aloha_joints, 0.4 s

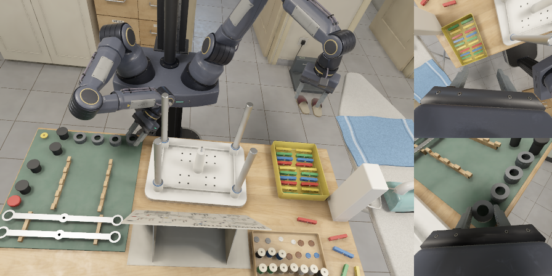R joints 9 92 42 127 -117 115 172, 335 -122 42, 46 -54 -71, -76 -65 0, 49. L joints 11 7 -24 79 -13 83 -61, 358 501 381, 0 0 -100, -44 -90 0, 66. Torso joints 580. Base. Camera 1086 65 1061, -61 10 -79, 0 99 13
[0.197, 0.124, -0.422, 1.380, -0.232, 1.447, -1.061, 0.60, 0.160, 1.599, 0.730, 2.210, -2.044, 2.009, 3.011, 0.44, 0.580, 0.000, 0.000, 0.000]

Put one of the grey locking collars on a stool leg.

[0.192, 0.123, -0.427, 1.382, -0.232, 1.445, -1.063, 0.60, 0.037, 1.198, 0.874, 2.295, -1.630, 1.923, 2.959, 0.30, 0.581, 0.000, 0.000, 0.000]
